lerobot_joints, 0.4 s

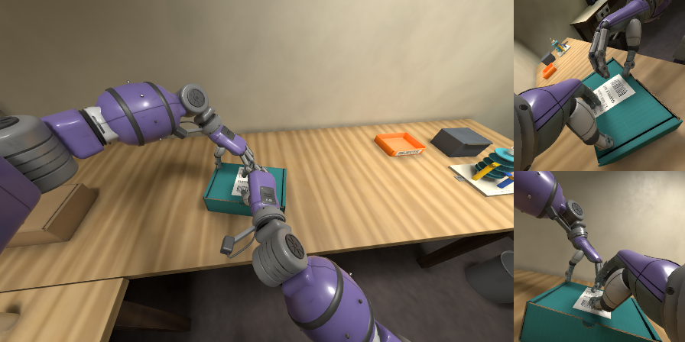R joints 29 15 -48 130 -40 -59 68, 458 30 117, 65 36 -67, 75 -16 64, 32, tips 15 23 124, 21 70 125, 4 70 125, -12 71 121. L joints 107 31 -89 73 -66 69 116, 545 75 92, 1 7 -100, 15 99 8, 69, tips 15 -4 124, 20 -87 125, 4 -89 125, -13 -90 121. Torso joints 441. Base. Head 0 46. Camera 161 0 476, 69 0 -72, 0 -100 0
{"right_j1.pos": 29.3, "right_j2.pos": 14.7, "right_j3.pos": -48.0, "right_j4.pos": 129.7, "right_j5.pos": -39.9, "right_j6.pos": -58.5, "right_j7.pos": 68.1, "right_grip.pos": 33, "right_thumb_x.pos": 14.9, "right_thumb_y.pos": 23.2, "right_thumb_z.pos": 124.3, "right_index_x.pos": 21.1, "right_index_y.pos": 70.0, "right_index_z.pos": 125.2, "right_middle_x.pos": 3.6, "right_middle_y.pos": 69.9, "right_middle_z.pos": 124.8, "right_ring_x.pos": -12.4, "right_ring_y.pos": 70.9, "right_ring_z.pos": 121.5, "left_j1.pos": 107.3, "left_j2.pos": 31.4, "left_j3.pos": -89.0, "left_j4.pos": 72.8, "left_j5.pos": -66.2, "left_j6.pos": 68.8, "left_j7.pos": 116.4, "left_grip.pos": 72, "left_thumb_x.pos": 14.9, "left_thumb_y.pos": -4.0, "left_thumb_z.pos": 124.5, "left_index_x.pos": 20.2, "left_index_y.pos": -87.4, "left_index_z.pos": 125.4, "left_middle_x.pos": 4.2, "left_middle_y.pos": -88.6, "left_middle_z.pos": 125.4, "left_ring_x.pos": -12.7, "left_ring_y.pos": -89.5, "left_ring_z.pos": 121.5, "t1.pos": 441.4, "forward.pos": 0.0, "left.pos": 0.0, "turn_left.pos": 0.0, "pan.pos": -0.1, "tilt.pos": 46.1}

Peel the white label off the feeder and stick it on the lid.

{"right_j1.pos": 28.9, "right_j2.pos": 30.7, "right_j3.pos": -41.3, "right_j4.pos": 140.9, "right_j5.pos": -27.9, "right_j6.pos": -60.8, "right_j7.pos": 63.9, "right_grip.pos": 52, "right_thumb_x.pos": 14.9, "right_thumb_y.pos": 14.5, "right_thumb_z.pos": 124.3, "right_index_x.pos": 21.1, "right_index_y.pos": 79.5, "right_index_z.pos": 125.2, "right_middle_x.pos": 3.6, "right_middle_y.pos": 79.4, "right_middle_z.pos": 124.8, "right_ring_x.pos": -12.4, "right_ring_y.pos": 79.7, "right_ring_z.pos": 121.5, "left_j1.pos": 109.5, "left_j2.pos": 34.2, "left_j3.pos": -90.0, "left_j4.pos": 80.3, "left_j5.pos": -67.9, "left_j6.pos": 68.0, "left_j7.pos": 122.7, "left_grip.pos": 74, "left_thumb_x.pos": 14.9, "left_thumb_y.pos": -4.8, "left_thumb_z.pos": 124.5, "left_index_x.pos": 21.4, "left_index_y.pos": -88.8, "left_index_z.pos": 125.6, "left_middle_x.pos": 2.5, "left_middle_y.pos": -90.2, "left_middle_z.pos": 126.4, "left_ring_x.pos": -12.7, "left_ring_y.pos": -88.8, "left_ring_z.pos": 121.5, "t1.pos": 441.7, "forward.pos": 0.1, "left.pos": 0.1, "turn_left.pos": 0.0, "pan.pos": 0.0, "tilt.pos": 46.1}
